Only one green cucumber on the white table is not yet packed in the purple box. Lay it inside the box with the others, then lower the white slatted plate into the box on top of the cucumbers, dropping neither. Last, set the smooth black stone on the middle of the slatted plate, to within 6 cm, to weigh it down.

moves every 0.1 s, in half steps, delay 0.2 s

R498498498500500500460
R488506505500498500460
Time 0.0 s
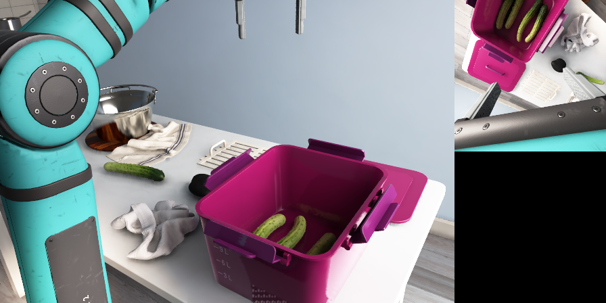C526 R521533456500600500401500485110

R475518513500492500464
R451536528500486500500
R432552541500480500500
R418564552500476500500
R411570558502472500500
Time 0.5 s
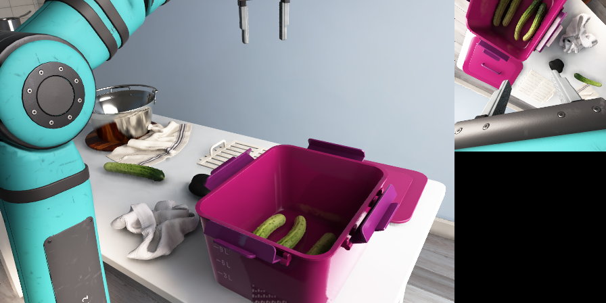C526 R516537459500600500402500480070

R407572558502472500500
R405574560502472500500
R405574560500472500500
R405576562500470502500
R407574560502470502500
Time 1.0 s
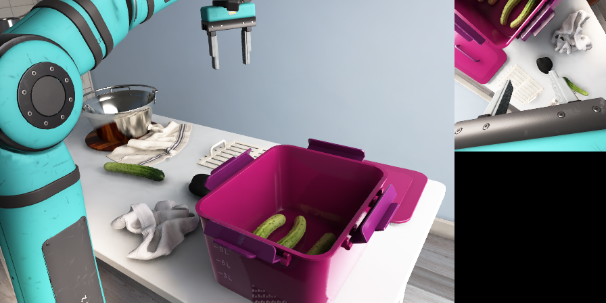C526 R495555473501600499409500459064

R407574560502472502500
R407574560502472502500
R405574560500472500500
R405576562502470500500
R405576560502472500500
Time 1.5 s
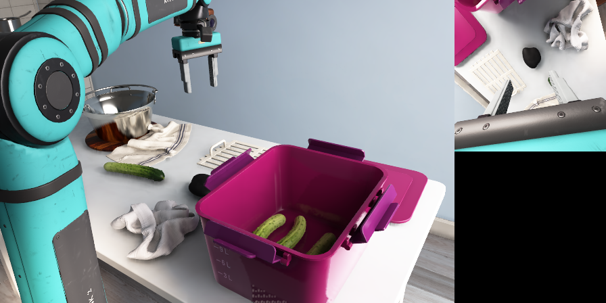C526 R477570485500600500419500442064

R407576562502472502500
R407574560500472502500
R407574562500470502500
R407574562500470502500
R407574560502472502500
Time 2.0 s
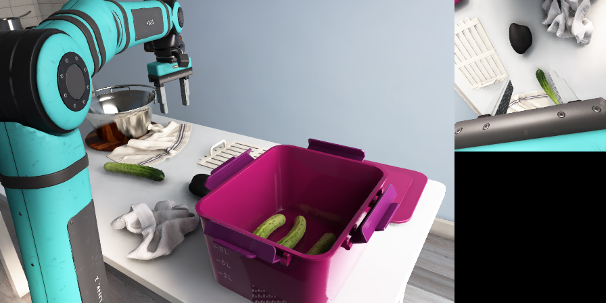C526 R458586499501600500433500426064

R407574560502472502500
R409572558502472500500
R414568556500474500500
R428558547500478500500
R444544537500484502500
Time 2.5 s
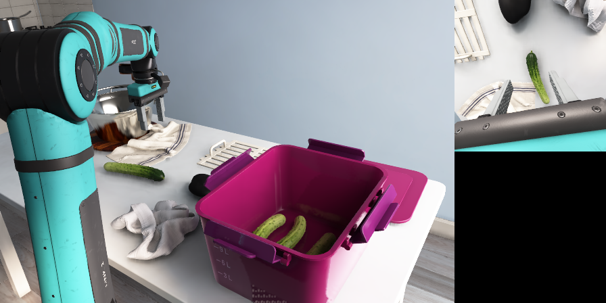C526 R436604513501600500452500412064

R463528522502488502500
R480512509
hold
hold
hold
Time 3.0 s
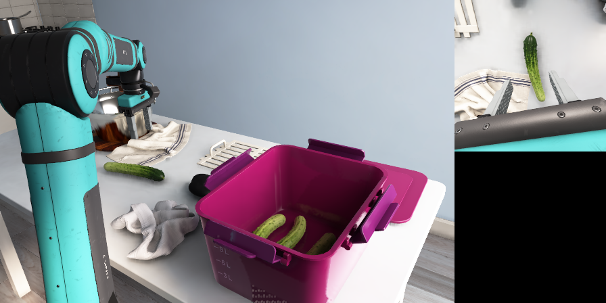C526 R428611519500600500459500409064

hold
hold
R500496498
hold
hold
R500496498
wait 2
R500500498500500500484
R494514500
R486534505
R474562509
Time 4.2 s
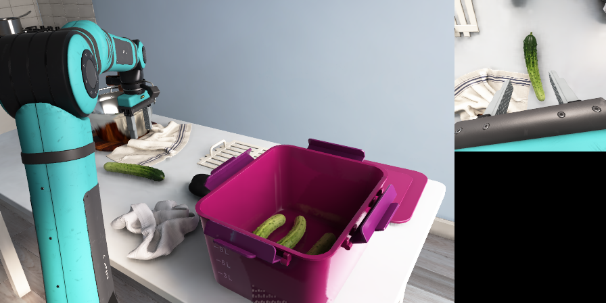C526 R428610519500600500459500409063

R467580514
R463594516
R461600516
R465598514
R472590509500498500500
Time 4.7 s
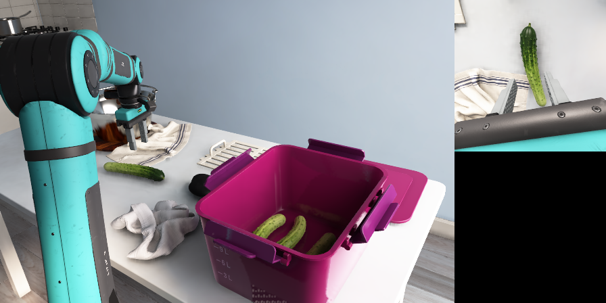C526 R423623521500600500459500409048

R480574507
R486560505
R490544502
R494532500
R496518500
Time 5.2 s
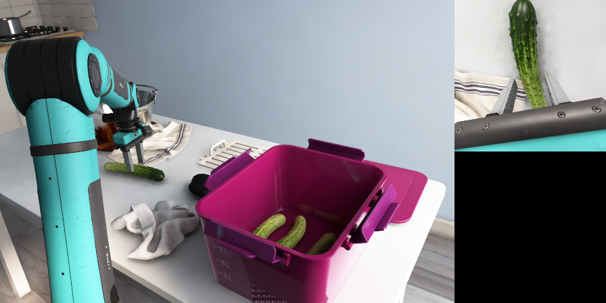C526 R417642524500600500460500408048

hold
hold
hold
R500496498500500500495
hold
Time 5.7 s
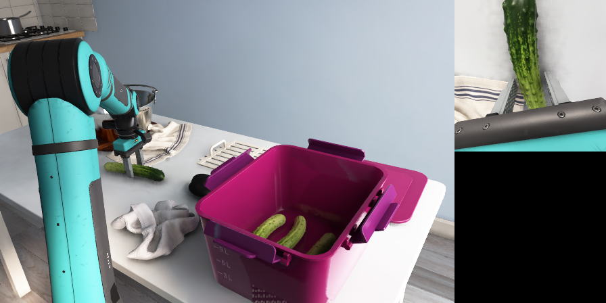C526 R416647524500600500460500408048

R500498498500500500495
hold
R500498498500500500495
hold
R500498498500500500495
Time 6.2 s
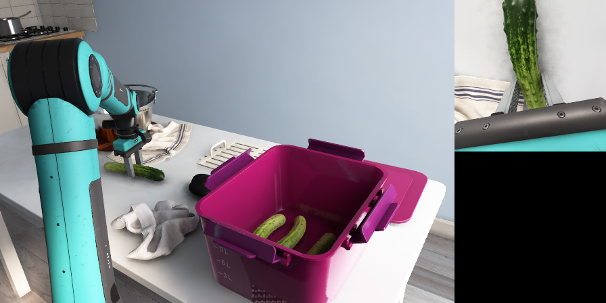C526 R416647524500600500460500408035

hold
R500494498500500500495
R502474498
R504448496500502500500
R515412485502506500500
R527390473502512500500
R546382456500520500500
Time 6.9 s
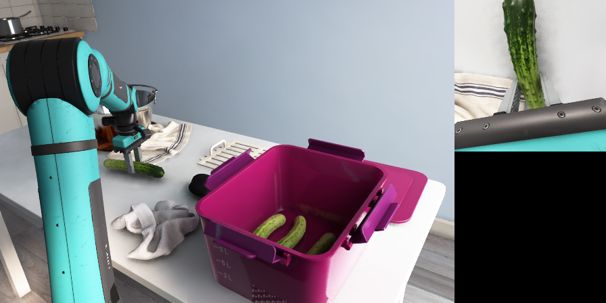C526 R417642524500600500460500408033

R559386443500528500500
R575400430500534500500
R582410422500536500500
R588420416500538500500
R590426414498540500500
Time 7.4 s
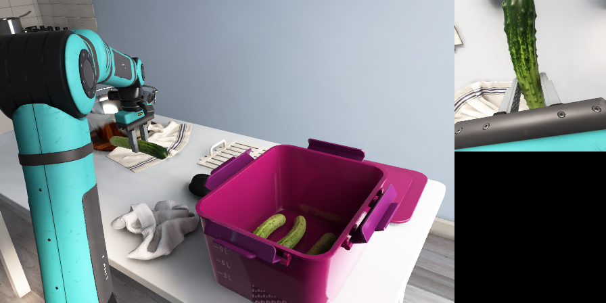C526 R428620513500600501444500417033

R592432412498542498500
R592434412498542498500
R594436410500542498500
R594438410500542500500
R598444407500542500500
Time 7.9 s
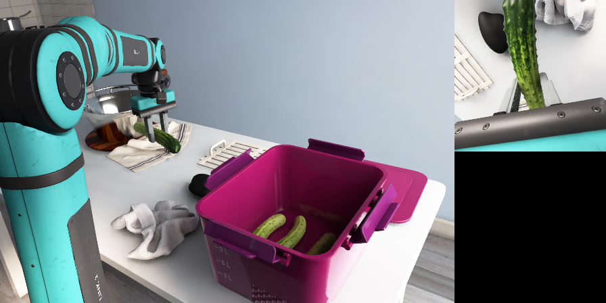C526 R449603493500600500420500440033

R598450407500544498500
R600454405498544498500
R600458403498546498500
R602464403498544498500
R602468403500546498500
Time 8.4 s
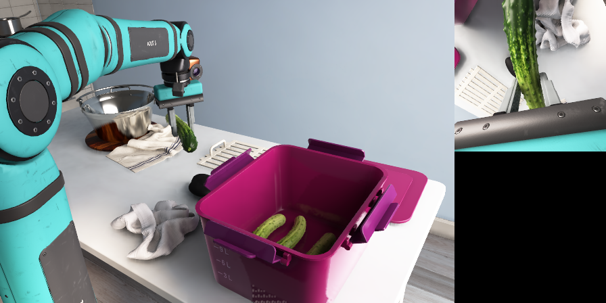C526 R470593473499600500405499469033

R604472403500546498500
R604474401500546498500
R604480401498546498500
R604482401498546498500
R606486401498546498500
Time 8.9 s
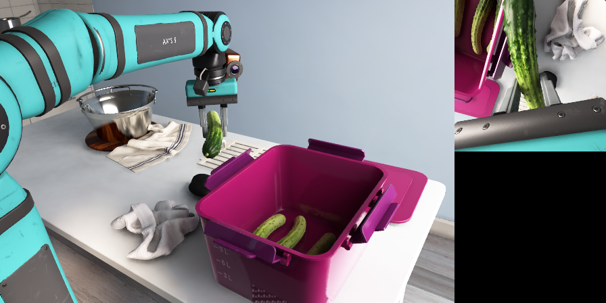C526 R492588453499600501400499502033

R606488401498546498500
R605492399498546498500
R604494401500546498500
R602496405500544498500
R594498412500542498500
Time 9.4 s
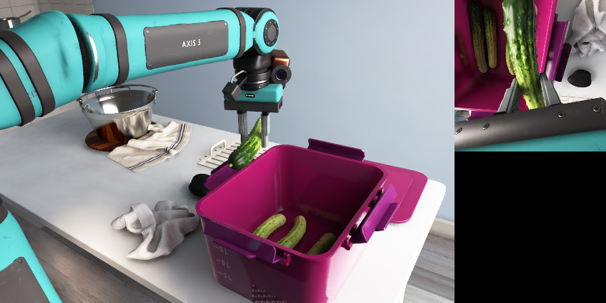C526 R514586432499600500407499536033

R579498426498534498500
R559498443498526498500
R534498466498516498500
hold
hold
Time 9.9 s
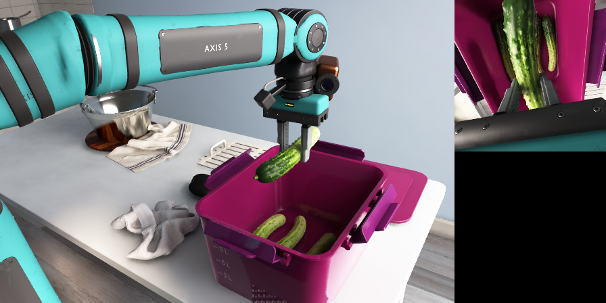C526 R530586417500600500418500557033

R500496498
hold
R500500498
R500518500498500502500
R500544500496500504500
R500578500492500506500
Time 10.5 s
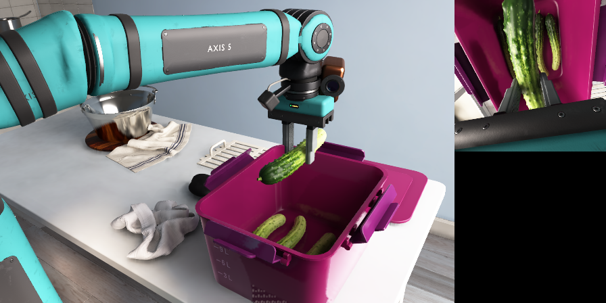C526 R530586417500600500419500558033

R500604500490500506500
R500622500490500506500
R498630498490500508500
R496628496490500508500
R496622494490500506500
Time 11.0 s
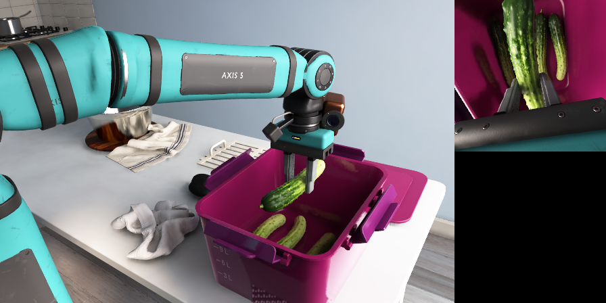C526 R531609418495600493419500558033

R496610496490500506500
R496596496492500504500
R498580496494500504500
R498564496496500502500
R498546496496498502500
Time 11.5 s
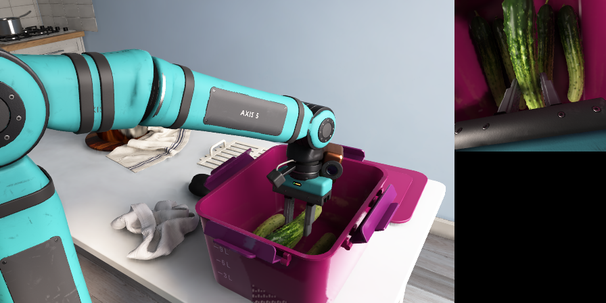C526 R530631417491599487419500558033

R498530498
R498516498498500502500
hold
hold
hold
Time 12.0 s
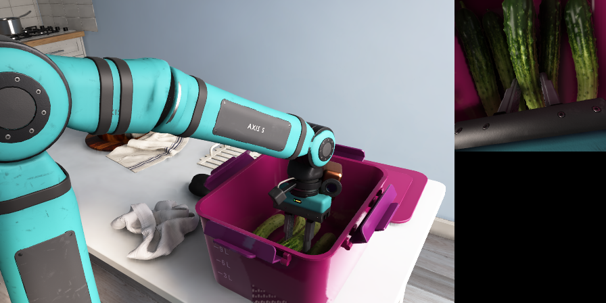C526 R530640417489598485418500558033

hold
R498500498500500498510
R498500498500500498509
hold
R500498498500500500500
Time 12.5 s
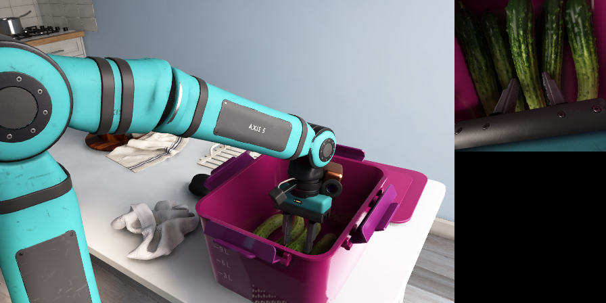C526 R530640417489598484419500558042

hold
hold
hold
hold
hold
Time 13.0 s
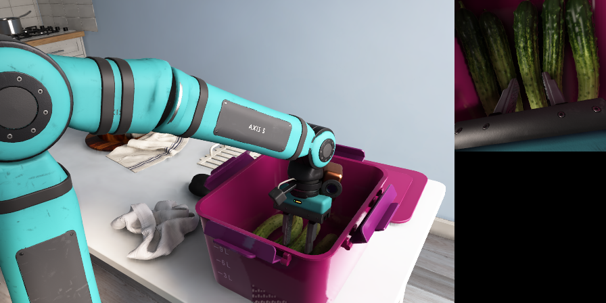C526 R530640417489598484419500558042

hold
hold
hold
hold
hold
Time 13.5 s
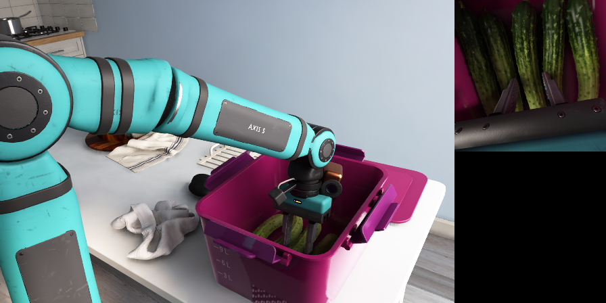C526 R530640417489598484419500558042

hold
R498494498
R498474498
R498448500
R496412502
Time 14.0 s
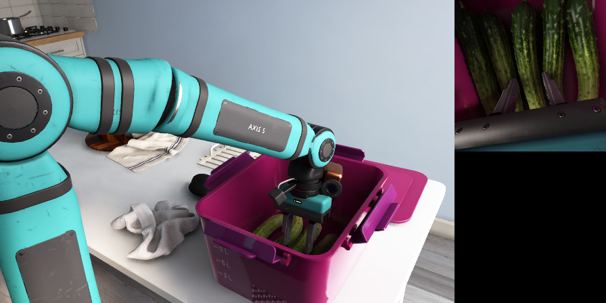C526 R530639417489598484419500558042

R494386508
R491368516
R485364529
R478368543502500500500
R471376559
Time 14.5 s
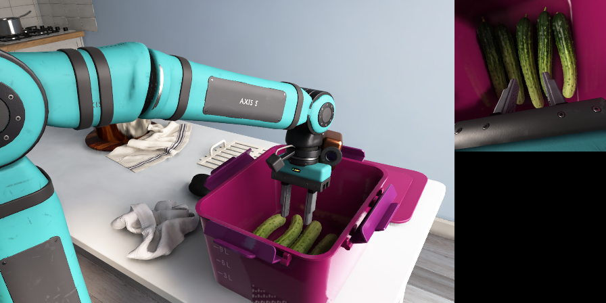C526 R529619419489598485418500558042

R464388578504500498500
R456404592504500498500
R449422606504500498500
R443440617504500498500
R442458625506500498500
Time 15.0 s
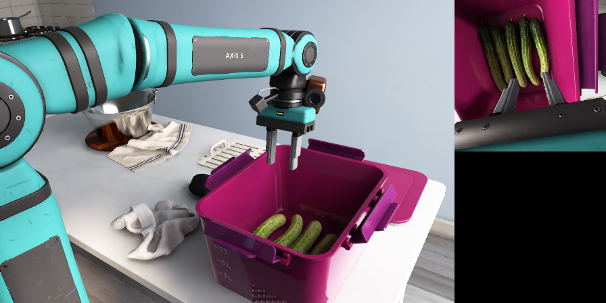C526 R521594436491599487418501558042

R440474629506502498500
R440488629506502498500
R438500629506502498500
R438510631506500498500
R438518631506500498500
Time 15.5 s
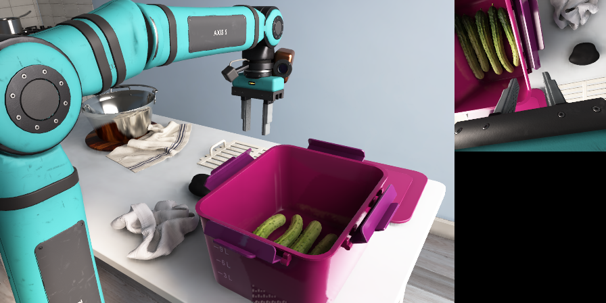C526 R509588463494599489419501558042

R440528629506500498500
R440534627506500498500
R442540625506502498500
R442546625506502498500
R444552623506502498500
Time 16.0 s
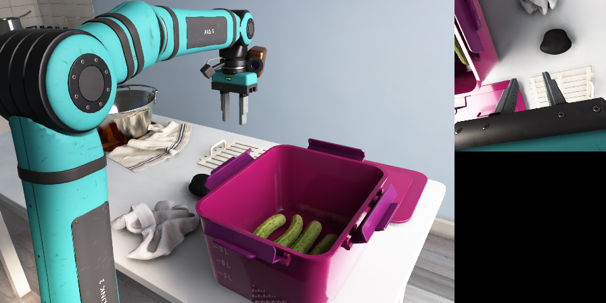C526 R496594491496600493419501558042

R444556621506500498500
R443558619506500498500
R443562617506500498500
R445564615506500498500
R447566613506500498500
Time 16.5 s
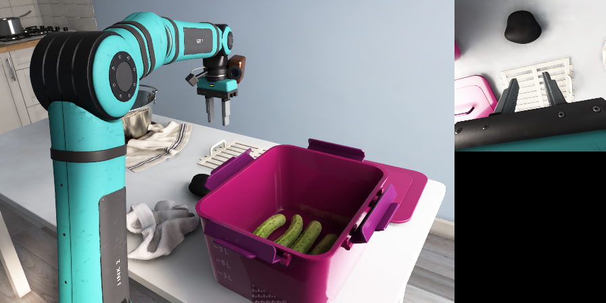C526 R486604514498600495419501559042

R449564608506500498500
R453560600
R460550582504500498500
R471538561
R482520535
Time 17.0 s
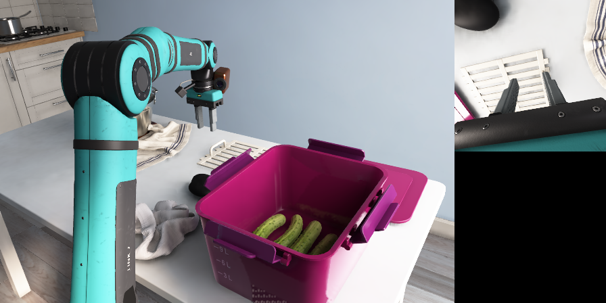C526 R475618538500600498419501559042

hold
hold
R498496498502500500500
hold
hold
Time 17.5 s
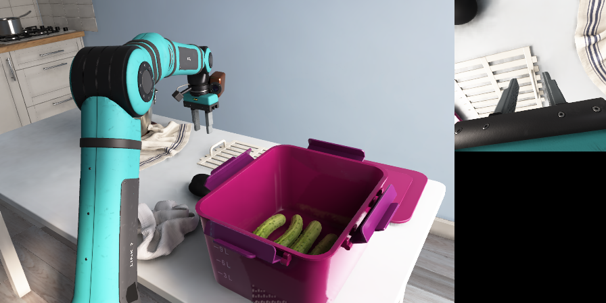C526 R472622544500600499419501559042

hold
hold
R498496496
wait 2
R504512504500500500486
R510530510
R517554519
R521570523
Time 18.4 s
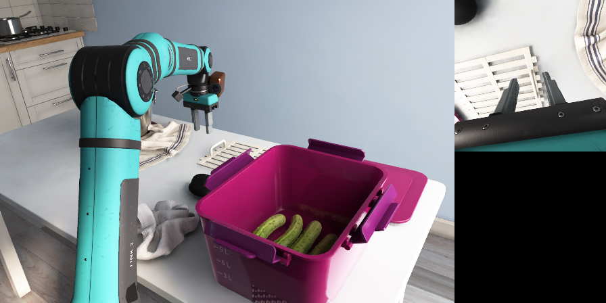C526 R472622544500600500419500559032

R521578521
R519578517502502500500
R513568511
R506556508
R502540504
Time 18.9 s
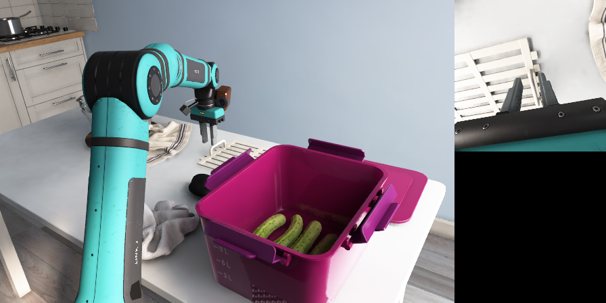C526 R477639549500600500419500559028

R502530502
hold
R500506500
hold
hold
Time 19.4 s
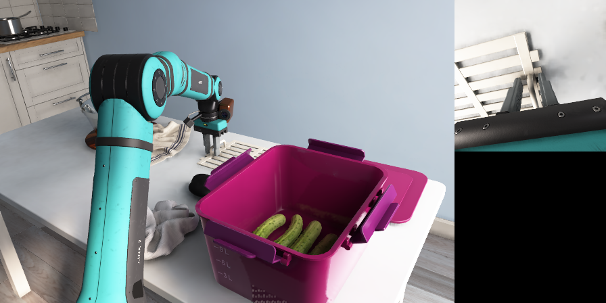C526 R478647550500600500420500559028

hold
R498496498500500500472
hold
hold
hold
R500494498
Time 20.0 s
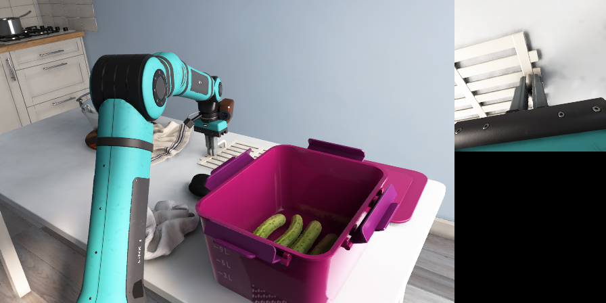C526 R478647550500600500420500559009

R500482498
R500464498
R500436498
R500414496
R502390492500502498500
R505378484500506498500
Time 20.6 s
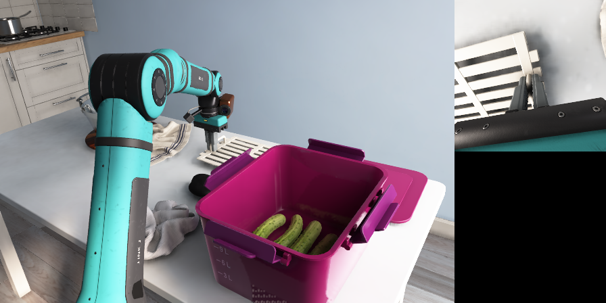C526 R478639550500600500420500559011

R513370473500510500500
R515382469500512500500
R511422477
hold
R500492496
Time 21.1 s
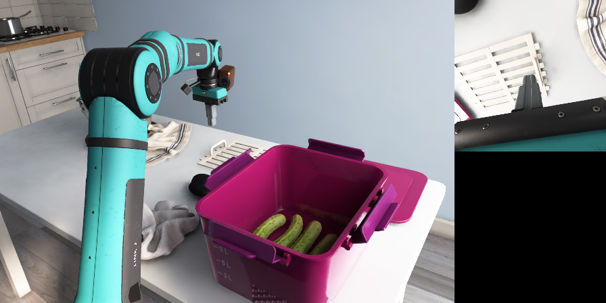C526 R480614546500600501423500564000

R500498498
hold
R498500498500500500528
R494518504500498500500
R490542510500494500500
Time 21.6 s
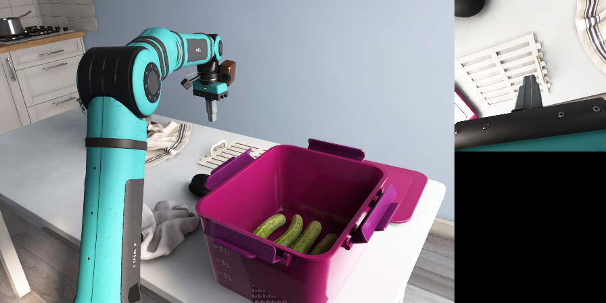C526 R481614546500600500424500564001

R487572517500490500500
R485594521500490500500
R487606517500492500500
R493604512500494500500
R496592504
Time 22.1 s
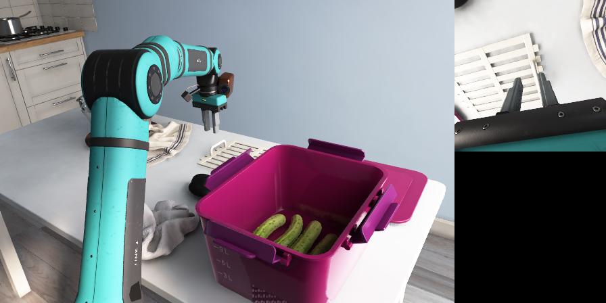C526 R479627549500600500420500561028

R498574502
R498554498
R500538498
R500522498
hold
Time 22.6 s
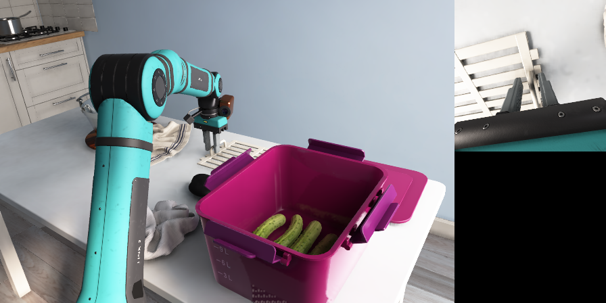C526 R478645550500600500419500559028

hold
hold
R498496498502500500472
hold
hold
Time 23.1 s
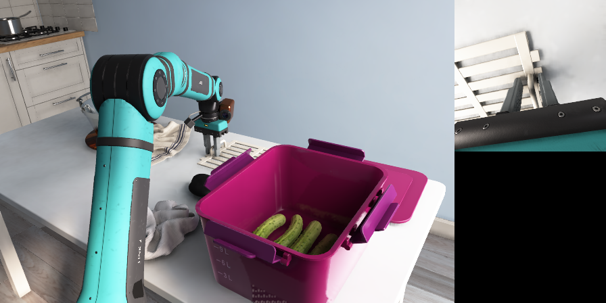C526 R478647550500600500419500559016

hold
R500494500
R500480498500500500500
R500462498
R500436496
R500414496500502498500
R502392492
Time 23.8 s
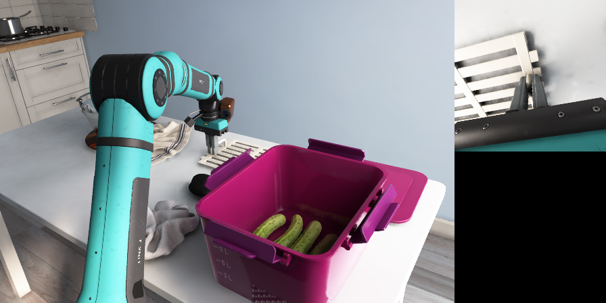C526 R478644550499600500419499559009

R505374486500506498500
R513366473500510498500
R518368463500514498500
R526374451498520498500
R533382438498524498500
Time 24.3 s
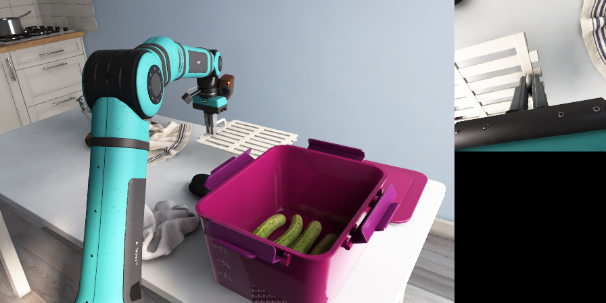C526 R479623548499600501421499562009

R543392426498530498500
R548404414500534498500
R552418404500540498500
R557432397500542498500
R559448391498544498500
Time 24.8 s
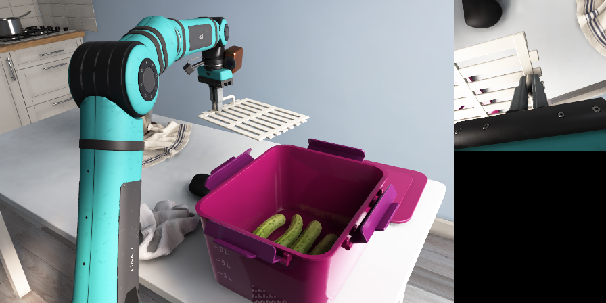C526 R488597533499600501437499577009

R561460389498544498500
R561472389498546498500
R561478389498546498500
R563486387498546498500
R563492387498546498500
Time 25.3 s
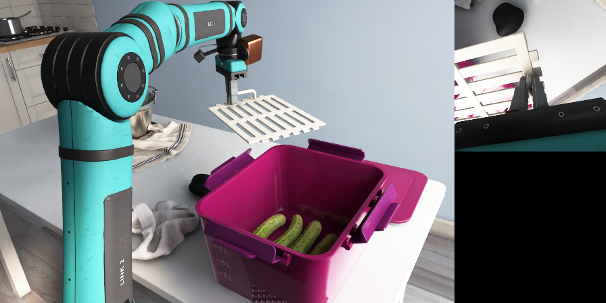C526 R501588511499600501466499594009

R563496387498546498500
R561498389498546498500
R561498389496546498500
R561496387496546498500
R563496387498546498500
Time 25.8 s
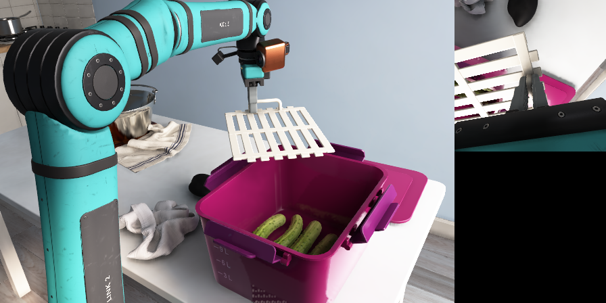C526 R514587487500600501500499600009

R563496387498546498500
R563498387498546498500
R561498389496544500500
R557498395498542500500
R554498403498540500500
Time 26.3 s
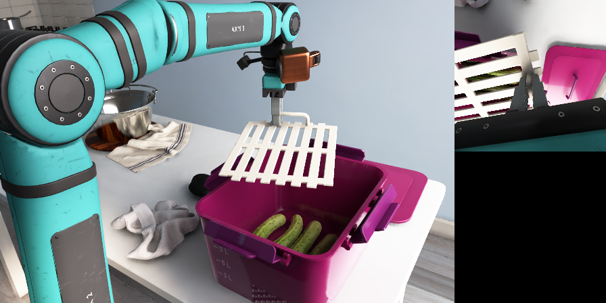C526 R528588463500600501534499594009

R544496420498532498500
R533496438496524498500
R518496465496514500500
R507498484
hold
